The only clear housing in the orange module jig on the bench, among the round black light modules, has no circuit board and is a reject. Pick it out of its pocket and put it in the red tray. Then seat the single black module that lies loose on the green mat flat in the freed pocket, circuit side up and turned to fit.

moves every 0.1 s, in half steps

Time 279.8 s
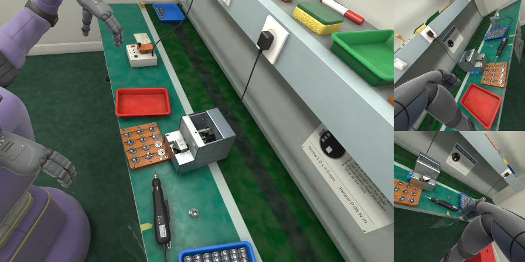C550 R442611309499600500598501480083t517489604i526592607m507592607e423563238 L447597413499600500402499521082t517511604i526408607m507408607e385606453

R498498498 L498496498
hold
L498498498
hold
L500500498
L502502496498500500500
L502502496e510504499
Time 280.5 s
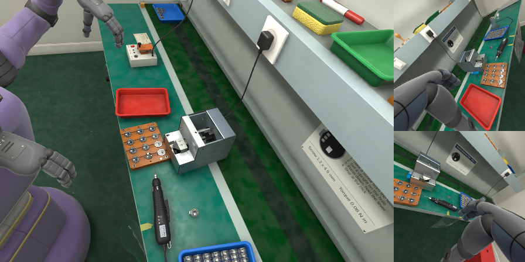C550 R442611308499600500598501480083t517489604i526592607m507592607e423563238 L447597413499600499402499521082t517511604i526408607m507408607e385606453

L502502496498500500500e512506499
L504504494498500500500e512506499
L504506494496500500500e508508499
L506506494496500500500e508510501
L507506491496498500500e510508501
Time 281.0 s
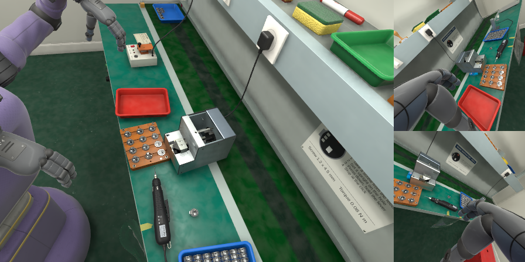C550 R442611308499600500598501480083t517489604i526592607m507592607e423563238 L449600412499600496402499521082t517511604i526408607m507408607e387608452

L507506489496500500500e512506501
Re502504502 L507508489496500500500e512510499
L509510489496500500500e512510497
L509510487496500500500e512510497
L511510485496500500500e516510497
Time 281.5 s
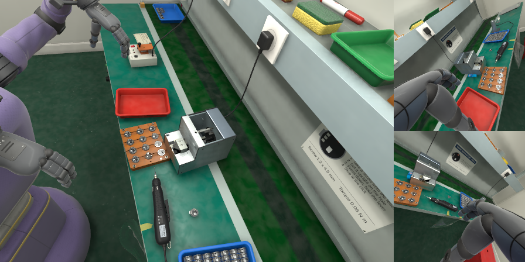C550 R442611309499600500598501480083t517489604i526592607m507592607e423564238 L452603409498600492402500521082t517511604i526408607m507408607e390611452

Re502502500 L511508483496500500500e518508497
L511508483496502500500e516508497
L511508481496502500500e516506497
L513512479496502502500e520508497
L515510479e522506496
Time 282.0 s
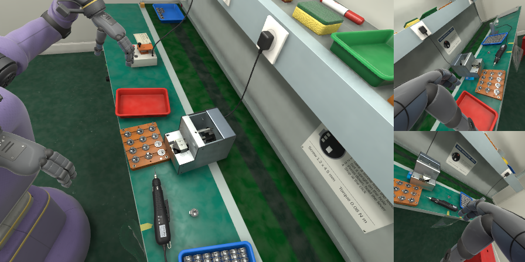C550 R442611308499600500598501480083t517489604i526592607m507592607e423564238 L456607404496599489403499523082t517511604i526408607m507408607e394614451

L512508477498502500500e520506497
L512506475496502500500e520506497
L512508475e524506494
L512508475498502500500e524506494
L512506475e518500497
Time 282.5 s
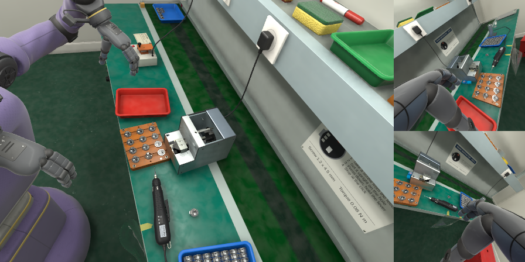C550 R442611308499600500598501480083t517489604i526592607m507592607e423564238 L460609398496599486403499524082t517511604i526408607m507408607e400615450

L512506475500502500500e518496497
L510506473500502500500e522496495
L510506473500502500500e522498495
L510506473e520494495
L508506475502502498500e518494495
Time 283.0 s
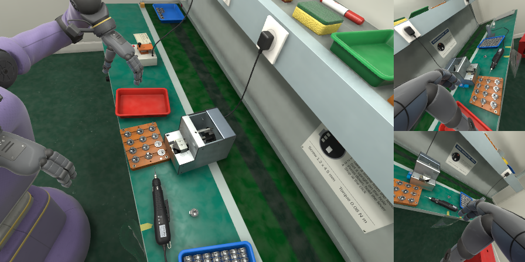C550 R442611308499600500598501480083t517489604i526592607m507592607e423564238 L464612391495599487403499526082t517511604i526408607m507408607e406615449

L508504475e516494497
L508504475502502500500e518494497
L506504478e518490495
L505504480502500500500e516490495
L505504480504500498500e512486497
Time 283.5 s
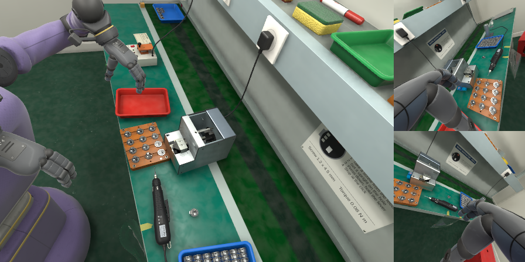C550 R442611308499600500598501480083t517489604i526592607m507592607e423564238 L467614385495599489404499527082t517511604i526408607m507408607e410613447

L505504482e510488497
L505504484502500498500e512490495
L505504484504500498500e514490495
L503504486e512490495
L501504488504498500500e510492497
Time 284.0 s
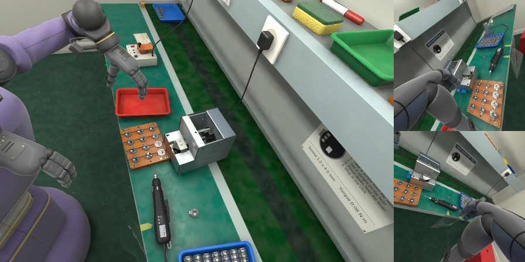C550 R442611308499600500598501480083t517489604i526592607m507592607e423564238 L469616381497600492404499527082t517511604i526408607m507408607e413609447

L503504490504498500500e512490495
L503502490504498498500e510492497
L501504492e506494498
L501504492504498498500e508496497
L502502494e508496497
